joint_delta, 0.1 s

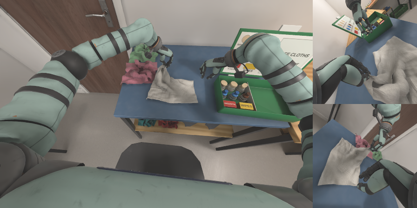R joints 50 57 -29 104 106 -85 8, 512 -190 950, 0 0 -100, 50 87 0, 12, tips 11 26 104, 19 50 107, 3 51 105. L joints 81 34 -61 71 112 -69 -7, 583 7 938, -1 0 -100, -30 96 1, 0, tips 11 -40 101, 18 -47 105, 2 -46 104. Torso joints 235. Base. Head 6 54. Camera 134 7 1340, 46 6 -89, 10 -99 -1

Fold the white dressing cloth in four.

R473510487557406536620506t501499500i500505499m501502500 L495485487480452538533500t506478487i499520490m502508496 B500500500
